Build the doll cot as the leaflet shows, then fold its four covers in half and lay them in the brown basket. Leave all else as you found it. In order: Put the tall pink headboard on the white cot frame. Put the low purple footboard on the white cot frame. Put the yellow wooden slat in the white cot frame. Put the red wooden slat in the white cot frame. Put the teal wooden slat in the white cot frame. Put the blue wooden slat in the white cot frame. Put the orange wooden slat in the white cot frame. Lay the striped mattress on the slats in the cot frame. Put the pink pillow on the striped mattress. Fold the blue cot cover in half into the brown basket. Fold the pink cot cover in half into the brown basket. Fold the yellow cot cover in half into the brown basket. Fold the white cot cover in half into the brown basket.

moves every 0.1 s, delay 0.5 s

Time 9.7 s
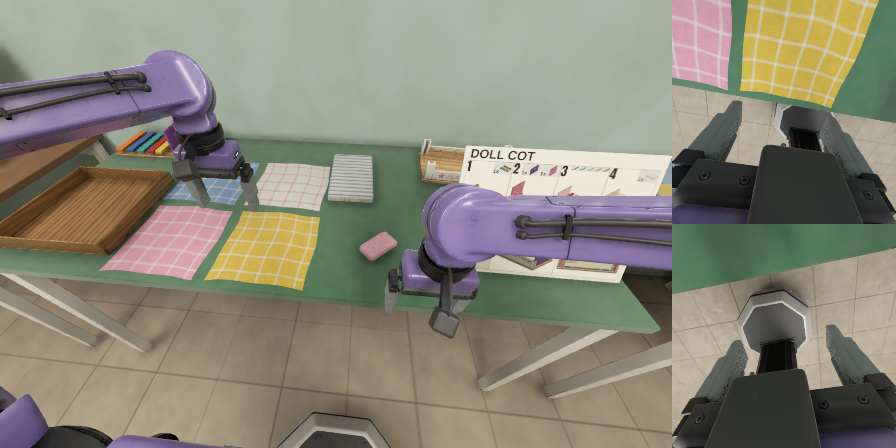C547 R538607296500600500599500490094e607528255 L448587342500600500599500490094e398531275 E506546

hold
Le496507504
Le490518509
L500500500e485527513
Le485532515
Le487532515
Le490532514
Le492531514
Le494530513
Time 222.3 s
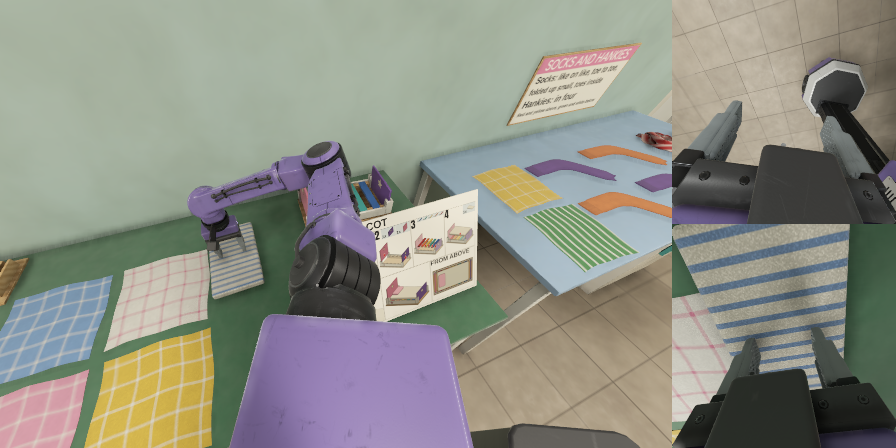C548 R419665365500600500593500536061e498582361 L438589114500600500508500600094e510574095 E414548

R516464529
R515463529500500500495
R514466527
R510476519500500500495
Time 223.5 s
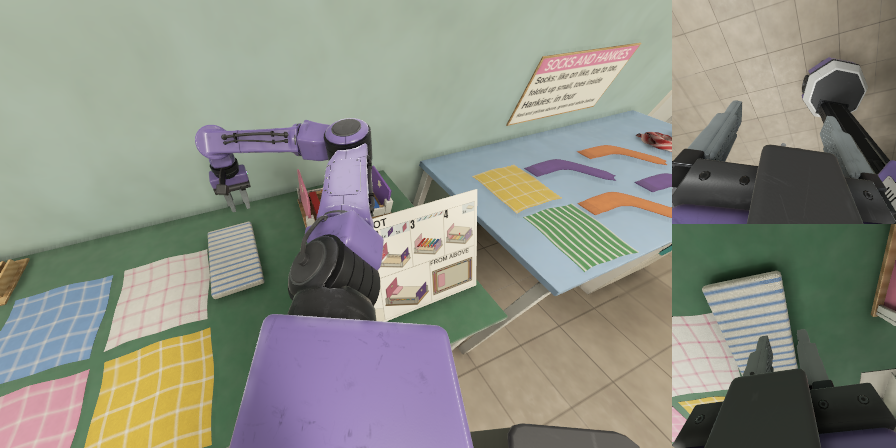C548 R429636385500600500593500537031e509570361 L437589114500600500508500600094e509574096 E414548

hold
R499497496500499500500
R495487485500496500500
R491477472500492500500
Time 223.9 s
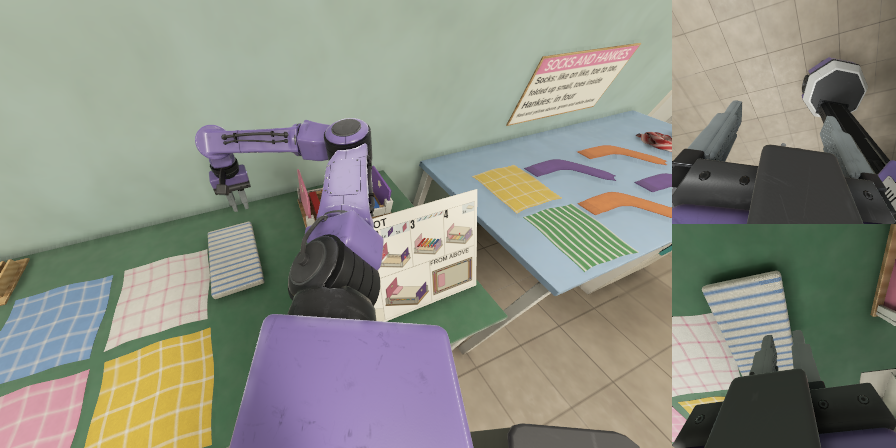C548 R429636385500600500593500537021e509570361 L437589114500600500508500600094e509574096 E414548

R489470464500489500500
R489468461500488500497
R488467461499488500500
R488468462499488500500
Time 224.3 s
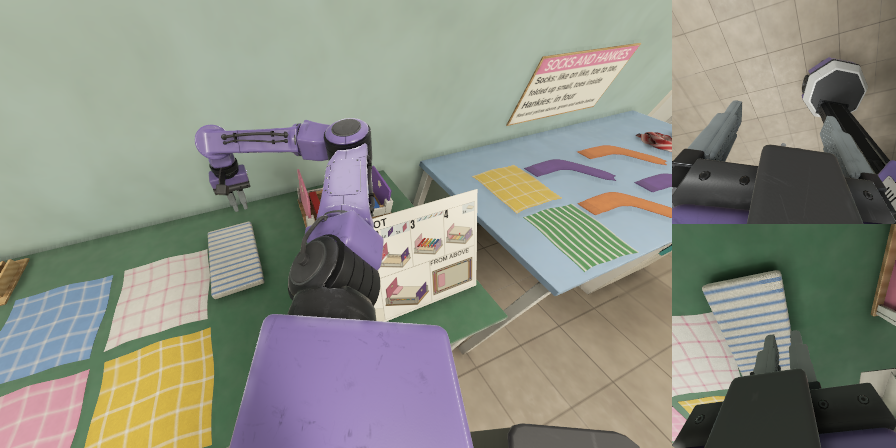C548 R429635384500600500593500537016e509570361 L438589114500600500508500600094e509574096 E414548

R488468462499488500500
R488468461500488499500
R488467461500488499500
R488467461500488500500
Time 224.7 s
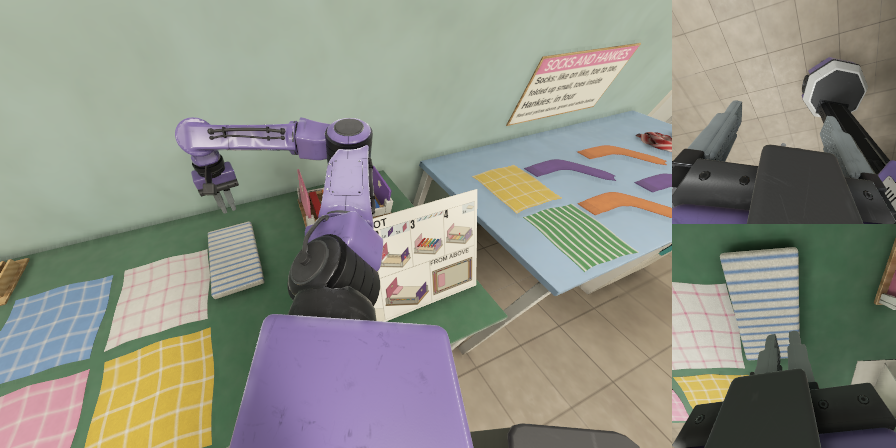C548 R426627374500600500588500547013e509570361 L438589114500600500508500600094e509574096 E414548

R488468462500489500500e473510499
R488468461500489500500
R488468461500488500500
R489471465500489500500
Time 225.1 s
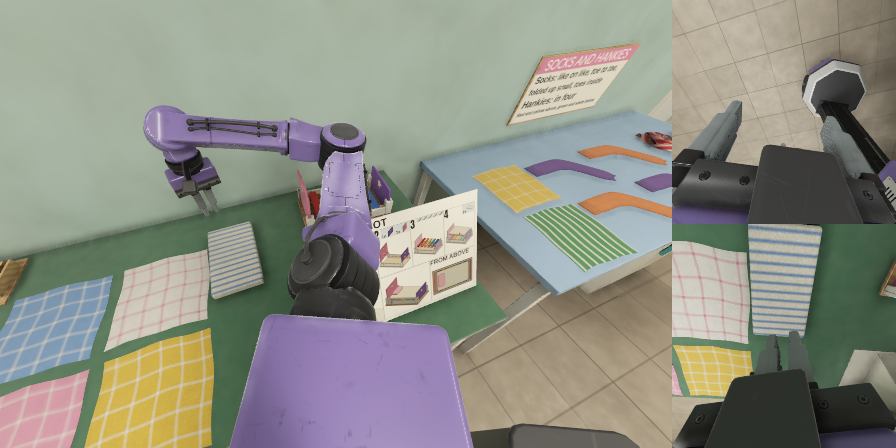C548 R421614359500600500580500560013e505572361 L437589114500600500508500600094e509574095 E414548

R493481477
hold
R500498497499499500500
R500500500
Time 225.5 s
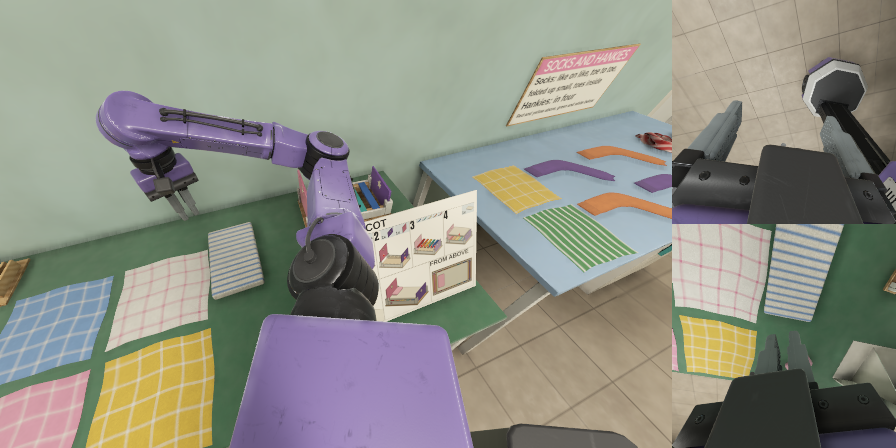C548 R417604346500600500571500571013e496577361 L437590114500600500508500600094e509574096 E414548

hold
hold
B495500500
B483500500
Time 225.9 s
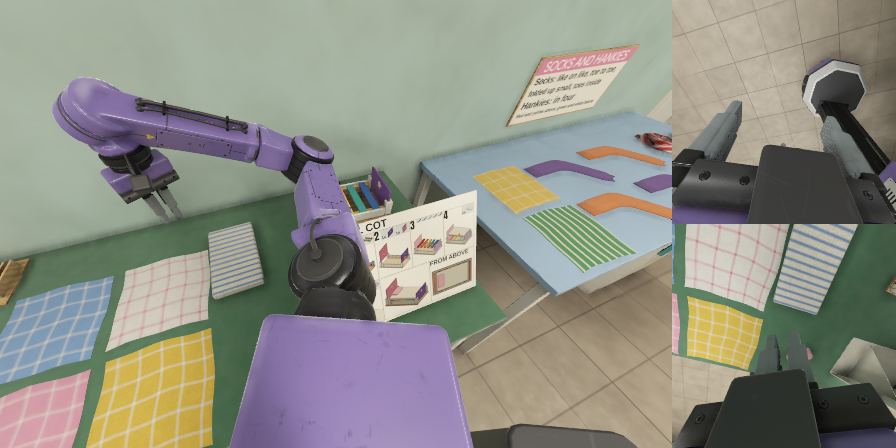C548 R415597339500600500565500576013e488578361 L438590114500600500508500600094e510575096 E414548

B469500500
B456500500
B446500500
B441500500
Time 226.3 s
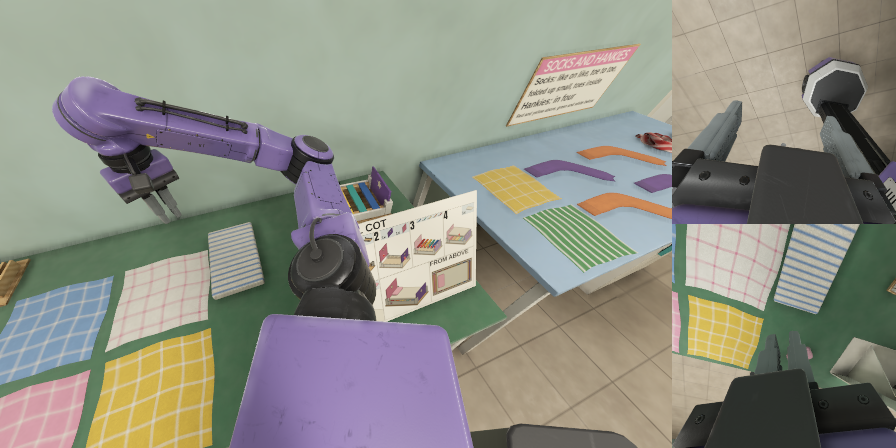C548 R415598338500600500565501576013e488578360 L438590114500600500508500600094e510574096 E414548

B441500500
B446500500
B454500500
B465500500
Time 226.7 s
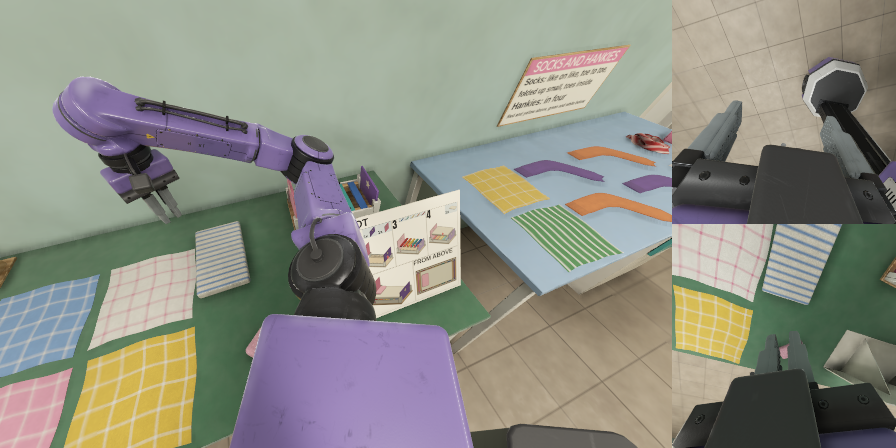C548 R415598338500600499565500576013e485578361 L438590114500600500508500600094e507574096 E414548

B480500500
B493500498
B500500489
B501500475
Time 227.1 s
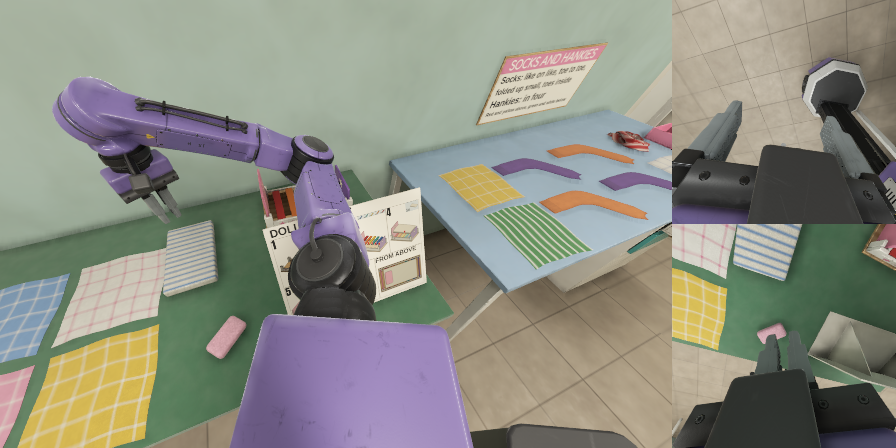C548 R414597338499600500565501576013e484578361 L437590114500600500508500600094e506575096 E414548

R501500501 L499500501 B501500460
R504499502500500500500 B500500449
B500500439
R501500501 L499500501 B500500431
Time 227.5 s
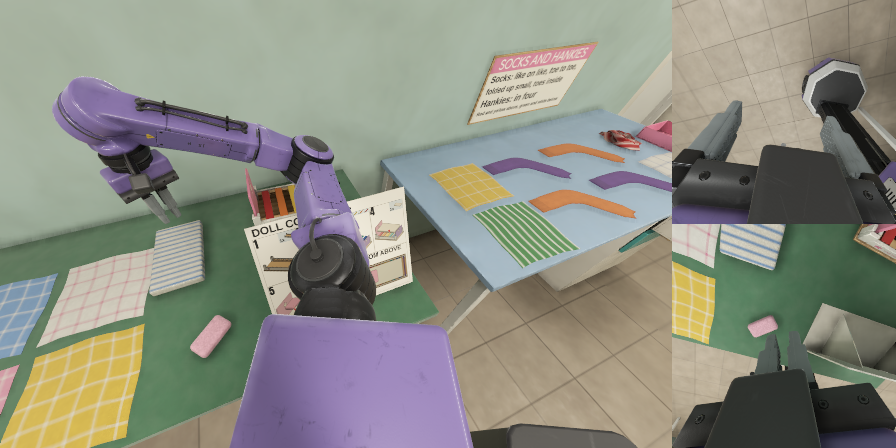C548 R414597338499600500565501576013e486578361 L437590114500600500507500600094e509575096 E414548

B500500426
B500500424
B500500425
B500500428
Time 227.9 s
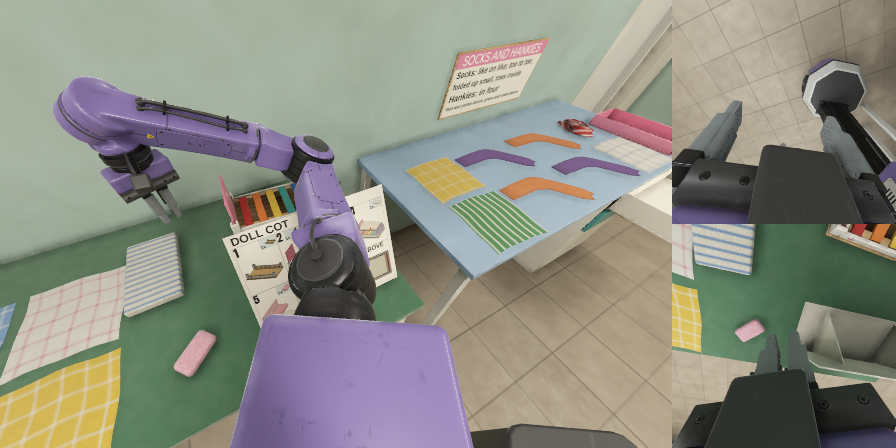C548 R415597339500600500565500576013e484578360 L437590114500600500508500600094e512575095 E414548

B500500434
B500500443
B500500453
B500500466
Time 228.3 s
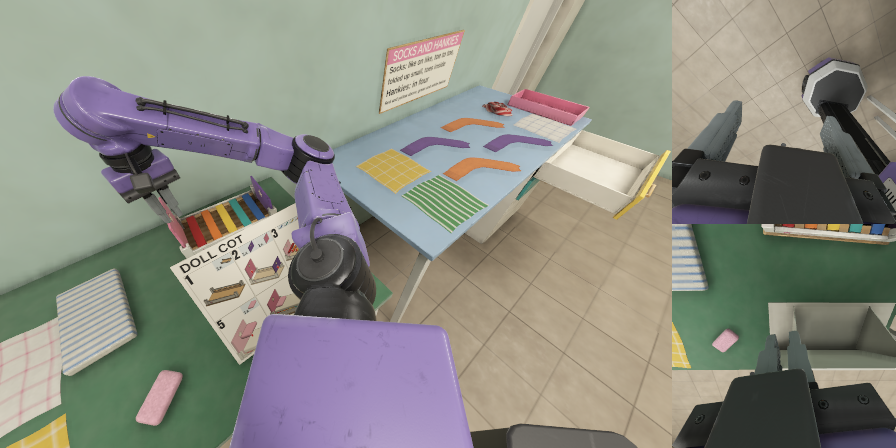C548 R415598339500600500565500576013e484578360 L437590114500600500508500600094e513574095 E414548

R500500499 L501500499 B500500479
R499500499 B502500493
L502500498 B509500499
R498500499 L500500499 B522500501
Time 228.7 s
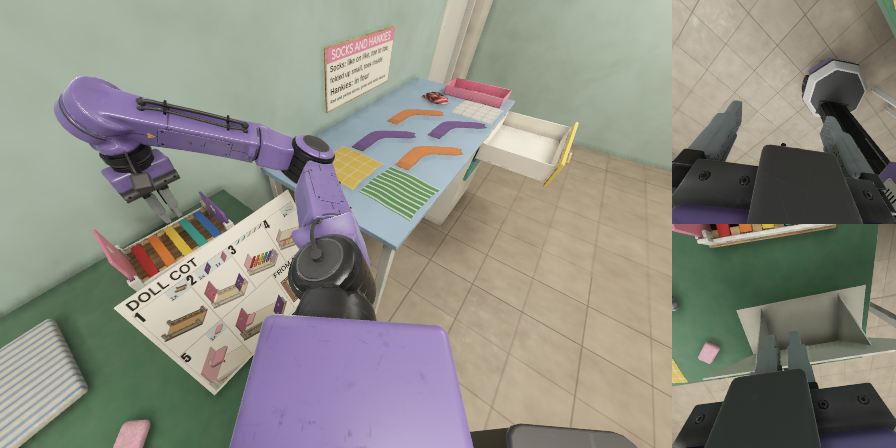C548 R415597339500600500565500576013e488578360 L437590114500600500508500600094e509574095 E414548

B535500501
B547500501
B555500500
B561500500
